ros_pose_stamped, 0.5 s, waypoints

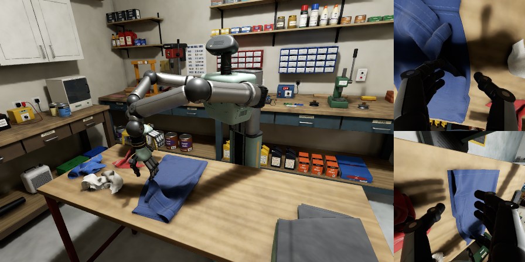R 475 -155 934, -32 49 -81, -54 61 58, 58, tips 0 -38 145, 23 37 146, 0 37 147, -23 37 147. L 628 83 926, -3 3 -100, 66 -75 -4, 58, tips 0 38 145, 23 -37 147, 0 -37 147, -23 -37 147. Base. Camera 850 921 1463, -49 -79 -37, -84 55 -5
right_pose: {position: {x: 0.4753, y: -0.1548, z: 0.9339}, orientation: {x: 0.328, y: -0.893, z: -0.300, w: 0.069}}
right_gripper: {position: 0.0580}
right_thumb: {thumb_x: 0.0000, thumb_y: -0.0382, thumb_z: 0.1448}
right_index: {index_x: 0.0230, index_y: 0.0372, index_z: 0.1465}
right_middle: {middle_x: 0.0000, middle_y: 0.0375, middle_z: 0.1467}
right_ring: {ring_x: -0.0230, ring_y: 0.0373, ring_z: 0.1467}
left_pose: {position: {x: 0.6276, y: 0.0825, z: 0.9257}, orientation: {x: -0.936, y: -0.351, z: 0.009, w: 0.018}}
left_gripper: {position: 0.0581}
left_thumb: {thumb_x: 0.0000, thumb_y: 0.0385, thumb_z: 0.1452}
left_index: {index_x: 0.0230, index_y: -0.0370, index_z: 0.1469}
left_middle: {middle_x: 0.0000, middle_y: -0.0373, middle_z: 0.1469}
left_ring: {ring_x: -0.0230, ring_y: -0.0373, ring_z: 0.1467}
base: {forward: 0.0000, left: 0.0000, turn_left: 0.000}

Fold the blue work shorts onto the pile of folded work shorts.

right_pose: {position: {x: 0.5035, y: -0.1257, z: 0.9701}, orientation: {x: 0.553, y: -0.817, z: -0.162, w: 0.017}}
right_gripper: {position: 0.0598}
right_thumb: {thumb_x: 0.0000, thumb_y: -0.0393, thumb_z: 0.1448}
right_index: {index_x: 0.0230, index_y: 0.0380, index_z: 0.1465}
right_middle: {middle_x: 0.0000, middle_y: 0.0383, middle_z: 0.1467}
right_ring: {ring_x: -0.0230, ring_y: 0.0380, ring_z: 0.1467}
left_pose: {position: {x: 0.5503, y: 0.1243, z: 0.9675}, orientation: {x: -0.818, y: -0.576, z: 0.006, w: -0.002}}
left_gripper: {position: 0.0602}
left_thumb: {thumb_x: 0.0000, thumb_y: 0.0398, thumb_z: 0.1452}
left_index: {index_x: 0.0230, index_y: -0.0381, index_z: 0.1469}
left_middle: {middle_x: 0.0000, middle_y: -0.0382, middle_z: 0.1469}
left_ring: {ring_x: -0.0230, ring_y: -0.0382, ring_z: 0.1468}
